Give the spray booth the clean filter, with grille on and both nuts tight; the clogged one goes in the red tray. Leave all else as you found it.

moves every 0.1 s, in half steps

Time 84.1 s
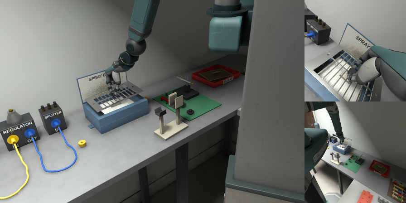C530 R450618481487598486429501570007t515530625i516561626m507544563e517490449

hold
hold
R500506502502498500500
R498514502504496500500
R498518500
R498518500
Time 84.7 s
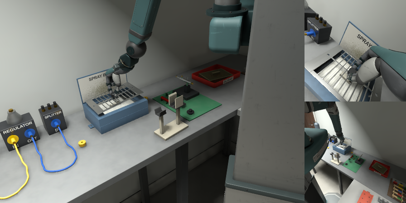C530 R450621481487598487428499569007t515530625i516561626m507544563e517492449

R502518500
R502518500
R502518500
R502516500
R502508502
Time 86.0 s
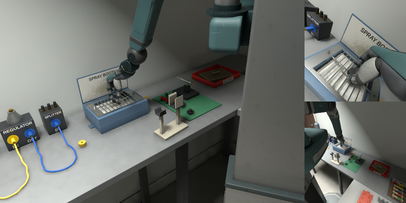C530 R450626481487598487428499569011t515528625i516564626m507544563e516498449

Rt500489499i500511499m500501504
Rt500493500m500500504
Rt500496500i500506500m500500506
Ri500501500m500500506
Rt500501500m500500506
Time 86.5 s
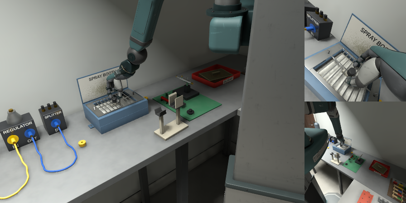C530 R450626481487598488428499569023t515520624i515573625m507544569e516498449

Rm500500505
hold
hold
R498480494t500497500i500503500
R493460484498500500500
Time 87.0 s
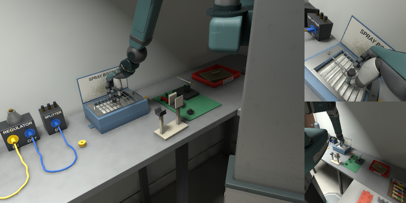C530 R450624480487598487428499569023t515520624i515574625m507544574e516496449

R479452459496498504500
R470456435494498508500
R461468419492498508500
R457482413490498508500
R455496409490498510500
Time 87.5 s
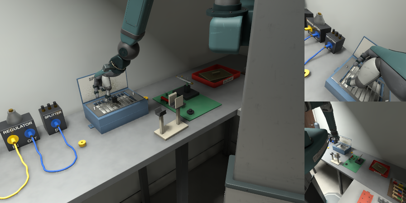C530 R440615462481596480427499568026t515518624i515575625m507544574e513488440

R455510409490498510500
R459530413490496508500
R463548421492498508500
R468566437492498508500
R476576451494498506500
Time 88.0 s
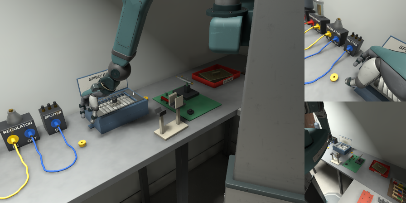C530 R430627442475593472425500566026t515518624i515575625m507544574e507500429

R485568464496498504500
R491550476
R494526488498500502500
hold
R502502500
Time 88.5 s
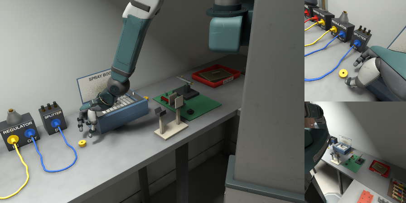C530 R428636437474592470425500566026t515518624i515575625m507544574e507512426

R502500500
R500502500t500502500
R494510494t500501500i500499500
R490522488500498500500t500501500i499500500
R489530484500496500500t500505500i500496500m500500499
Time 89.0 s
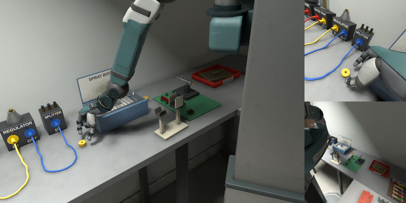C530 R427639436474592470424500565025t515519624i515575625m507544574e507515425

R487532484t500502500i500497500m499500500
R488528486500498500500t500504500i500496500
R492520490500498500500t500499500i500499500m500500501
R496510494
hold
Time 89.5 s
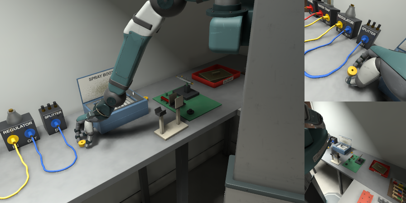C530 R425645433475592469423501564021t515522624i515572625m506543574e508523423

hold
Rt500505500i500495500
hold
Rt500505500
Rt500504500i500495500
Rt500504500i500495500
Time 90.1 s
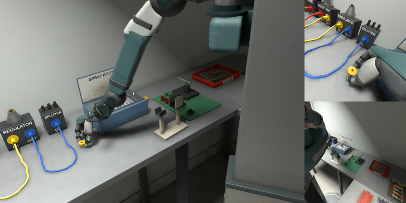C530 R425645433475592469423500564014t515526624i515567625m506543574e508523423

Rt500504500i500495500
Rt500503499i500497499
Rt500507498i501494498m500500497
Rt500509497i501492497
Rt501509498m500500497
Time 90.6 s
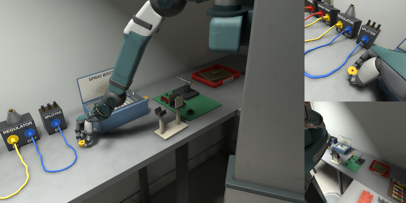C530 R425645433475592469423500564011t515528624i515565625m506544573e508523423

Rt501509498i501491498m500500497
Rm500500497
Rm500500497
R500496500m500500497
R500478500
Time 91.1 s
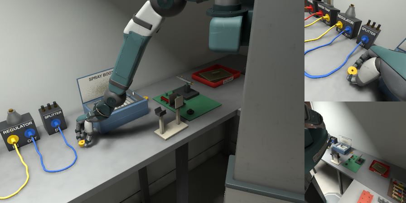C530 R425645433475592469423500564011t515528624i515565625m507544568e508523423

R500456502m500500497
R502430508
R505414518500502500500m500500497
R509418540500508500500
R514434562500512500500
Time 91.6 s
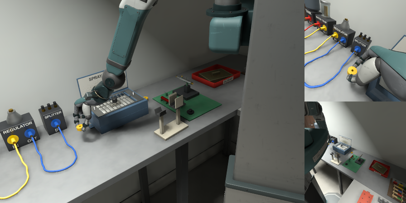C530 R425627437474592470425500566011t515528624i515565625m507544564e507504426

R519456583500514500500m500501498
R521474595500516498500
R523488597500518498500
R521494593500516500500
R518504573500512500500
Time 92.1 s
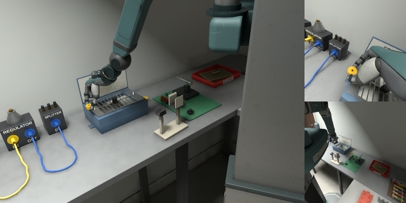C530 R430620461470592474435500576011t515528624i515565625m507545562e510498438

R512510550500508500500
R507508526500504500500
hold
hold
hold
hold
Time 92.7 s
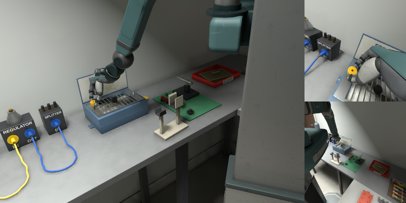C530 R432622467469592475438500578011t515528624i515565625m507545562e512500441

R500508500
R498516500500500502500
R500520500
R500518500
R500512500
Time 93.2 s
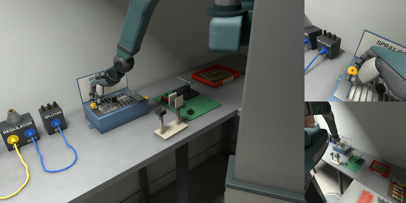C530 R432626467469592475438500579011t515528624i515565625m507545562e512504441

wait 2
Rt501507498i501493498
Rt500502500i500498500
Rt500499500i500501500
Rt500497500i500503500
Rt500495500i500505500
Rt500489500i500512500m500499505
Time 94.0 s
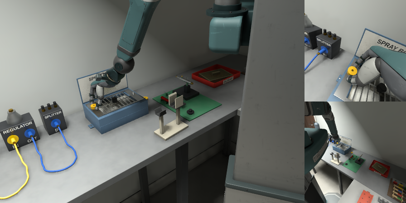C530 R432626467469592475438500579017t515524624i515569626m507545562e512505441

Rt500491500i500509500m500499506
Rt500494500
Rm500500506
Rm499500506
hold
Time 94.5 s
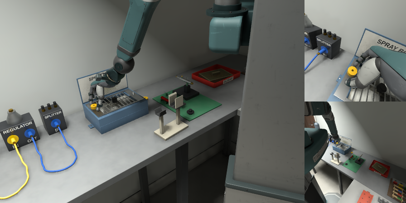C530 R432626467468592475438500579028t515517624i515577625m506544572e512505441

hold
R520500493506492494500m500500501
R538502487510484486500
R540500487513480484500
R530500489515478484500
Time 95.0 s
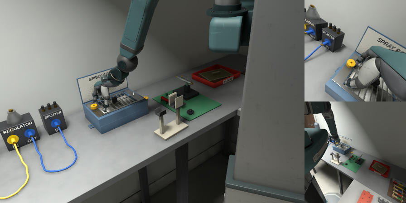C530 R438626466477595479431500572030t515517624i515580626m506544574e512501441

R522500485514476486500i500496500
R515500478514474486500i501495500
R507500474514474488500i501494500
R497498474514472488500
R487498476514472490500i502495500
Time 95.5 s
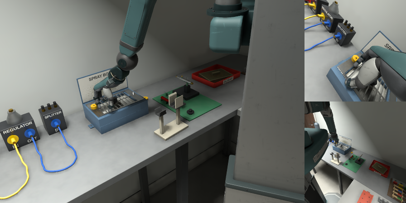C530 R442626462493599490415500553026t515517624i514572625m506543574e511497439

R477500479514474490500i502499500m500500501
R470502489508482494500i501503500
R466502499i501506500
R470502509i500509501
R475500519500502500500i499511501
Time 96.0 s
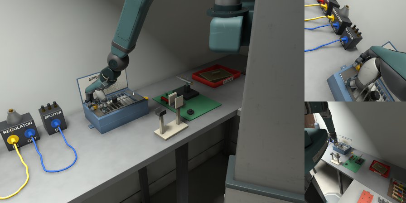C530 R435626460498600495410500543025t515517624i517571625m506543574e510500437

R487500528500504500500i498511501
R499500532500506500500i498510500
R513500534500506500500i498507500
R521500529500506500500i497501500
R526498513i498497500
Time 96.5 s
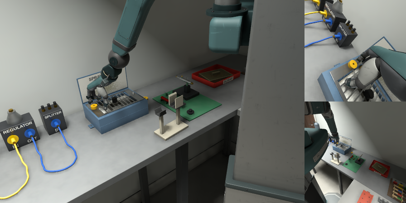C530 R437627467498600495412500547031t515517624i515583625m506543574e511502440

R528498501i499495500
R526500491i500494500
R523500481i501492500
R513500474500498500500i502491500
R501500468500496500500i502491500
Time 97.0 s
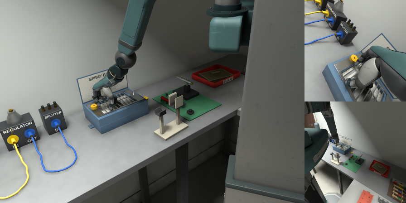C530 R443626464497600495412500547028t515517624i513577625m506543574e511498440

R489502468500494500500i503493500
R475502471500494500500
R469502483
R468500497i500505500
R472500511i500507501
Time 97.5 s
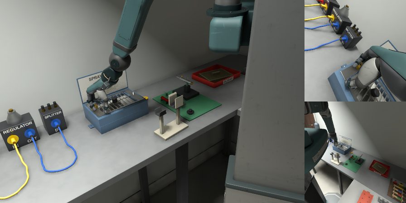C530 R437626460497600494410500544024t515517624i517568624m506543574e510499437

R475500519i499509501
R485500528500502500500i498511501
R497500532500504500500i498510501
R513500536500506500500i498509500
R523500529500506500500i497503500
